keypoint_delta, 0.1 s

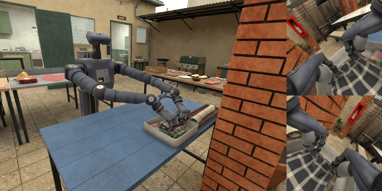R 204 469 789, 26 97 1, 84 -21 -51, 0, tips 14 41 125, 22 50 126, 2 50 127, -13 47 122, -28 49 109. L 272 469 851, -3 97 -26, -47 22 86, 0, tips 16 -37 125, 21 -50 126, 9 -51 127, -13 -47 121, -27 -49 109. Base. Camera 529, 1 32 95, 100 -4 0

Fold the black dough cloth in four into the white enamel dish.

R500501499500500500500501500t507541477i496475488m503486492l500500500 L500502499500500501500500501t505458476i497523488m496514492r500499500l500500500 B500500500
